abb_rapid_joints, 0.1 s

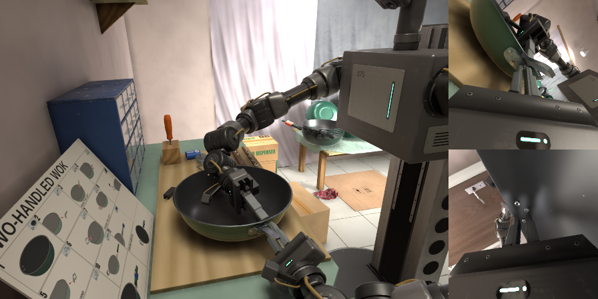R joints 71 -5 -80 50 -43 40 -38, 535 217 89, -32 90 -29, -7 -33 -94, 12. L joints 56 58 -93 86 19 58 -67, 522 246 76, 13 -99 8, -72 -4 69, 7. Torso joints 596. Base. Camera 695 733 475, -14 -92 -36, -98 17 -5
T_ROB_R: MoveAbsJ [71.4,-5.0,-80.2,50.1,-42.9,39.7,-37.9], vmax, fine, tool0;
T_ROB_R: g_MoveTo 12.4;
T_ROB_L: MoveAbsJ [55.6,58.4,-93.0,86.1,18.7,57.8,-67.1], vmax, fine, tool0;
T_ROB_L: g_MoveTo 6.8;
Set_torso [595.9];
Set_base [0.0,0.0,0.0];

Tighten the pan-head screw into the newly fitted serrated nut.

T_ROB_R: MoveAbsJ [71.4,-4.6,-80.1,50.6,-43.0,39.6,-37.9], vmax, fine, tool0;
T_ROB_R: g_MoveTo 22.3;
T_ROB_L: MoveAbsJ [55.8,58.4,-93.1,86.2,18.6,57.7,-67.2], vmax, fine, tool0;
T_ROB_L: g_MoveTo 0.0;
